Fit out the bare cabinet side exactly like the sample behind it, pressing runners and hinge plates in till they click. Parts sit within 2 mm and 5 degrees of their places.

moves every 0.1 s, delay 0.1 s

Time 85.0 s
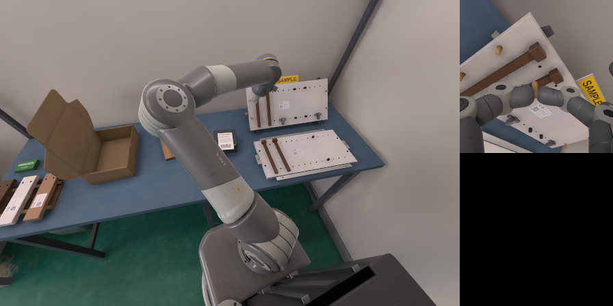C553 R542621448512571569548435559001t500486657i530595676m500510659r470598675e468558327 E477553

R498449523495494493500e517497513
R499466507491492493500e516493509
R499491486486489493500e513490501
R499515471485489494500e506490494
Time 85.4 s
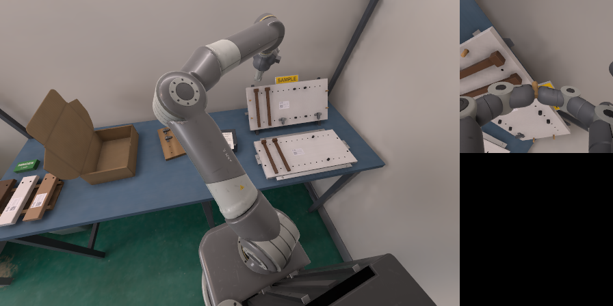C553 R542601456513576564536436568001t500486657i530595676m500510659r470598675e475557332 E477553

R500531463486491497500e500491490
R500539460487492499500e498492489
R501542460488493499500
R500543461488494500500
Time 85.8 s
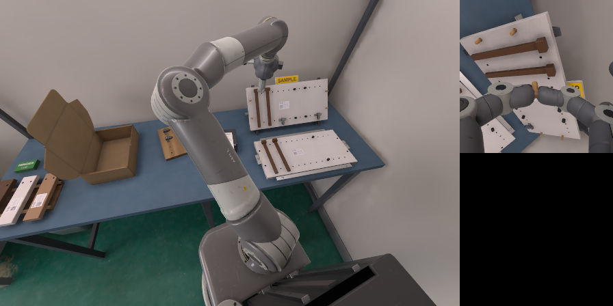C553 R542612441510587548521451585001t500486657i530595676m500510659r470598675e476552328 E477553

R500543462489495500500
R501543463489495500500e498499496
R501542463489495500500e499501499
R501543463490495501500e500500501
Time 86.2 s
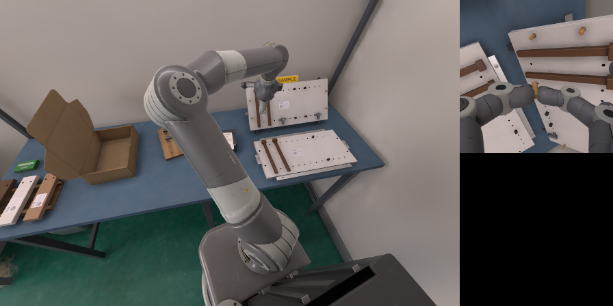C553 R542631423507594534512465593001t500486657i530595676m500510659r470598675e475550325 E477553

R501543463490494501500e501500503
R501543464490494501500e502502505
R501544466490495501500e503504507
R501542468491496501500e503506510
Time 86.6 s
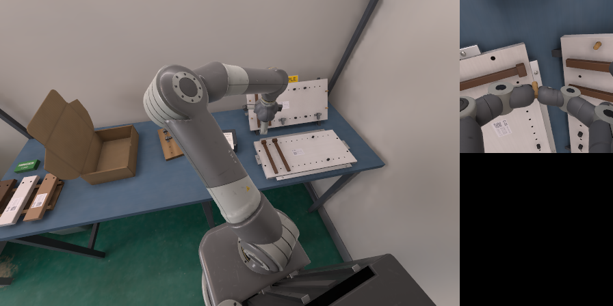C553 R542651407503598521504479598001t500486657i530595676m500510659r470598675e475551325 E477553

R501540472492496501500e502507512
R501532480495497501500e502508511
R500521489497498501500
R501510495
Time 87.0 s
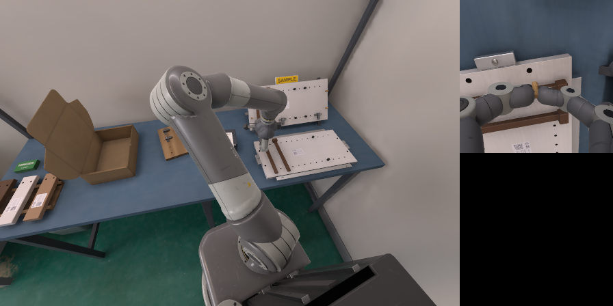C553 R542668395500600510499490599001t500486657i530595676m500510659r470598675e477553329 E477553

R500503499
hold
R500500500
hold
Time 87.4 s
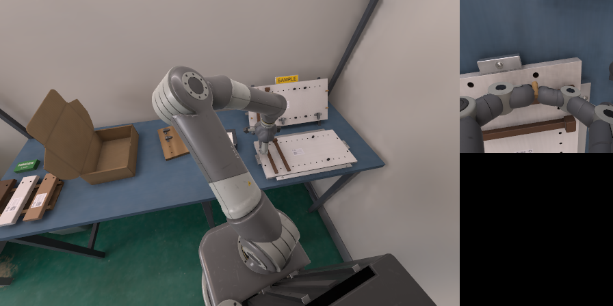C553 R542670393500600509498491600001t500486657i530595676m500510659r470598675e477554331 E477553

R500503501
R498508502
R498511502
R500510502
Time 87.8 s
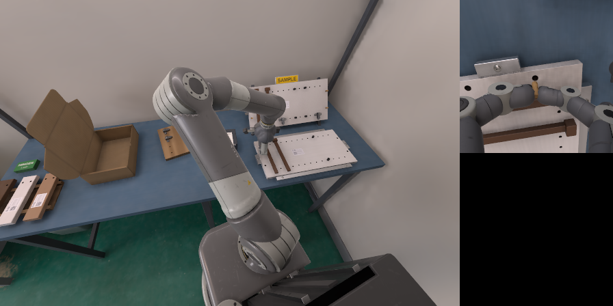C553 R542673394500600508498492600001t500486657i530595676m500510659r470598675e477555332 E477553

R500508501
R500506500
R500506500
R500506500
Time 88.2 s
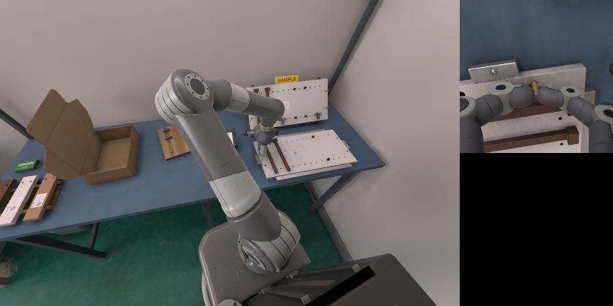C553 R542676394500600509498491600001t500486657i530595676m500510659r470598675e477557334 E477553

R500505500
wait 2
R500501500
R500500500t500517489m500473481r500499500
Rt500506497m500489495
Rt500499500m500500501r500501500
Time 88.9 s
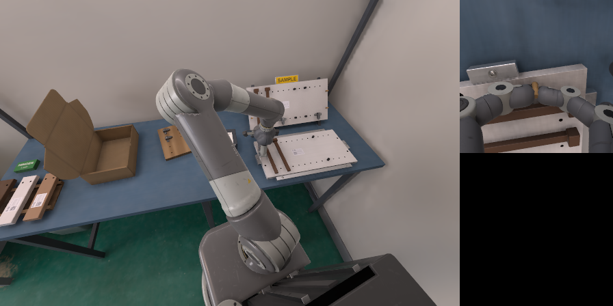C553 R542677394500600509498491600001t500486657i530595676m500510659r470597676e477557334 E477553

Rt500498500m500502500r500501500
Rt500497500m500503500
Rt500496499m500503499
hold
Rt500498500i500505497m500503500r500505497
